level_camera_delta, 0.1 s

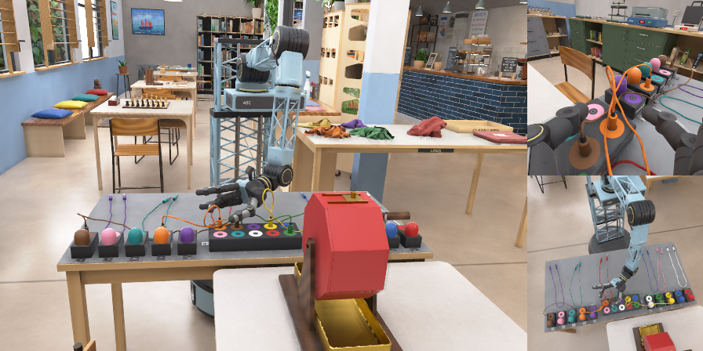R -107 522 1223, -65 27 -72, -75 -2 66, 75, tips 0 -50 176, 30 123 158, 0 48 178, -30 125 156. Base. Camera 614, 1 31 95, 100 -4 0

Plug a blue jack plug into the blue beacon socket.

R526463531512498499499t500500500i500502499r500500500 B500500500
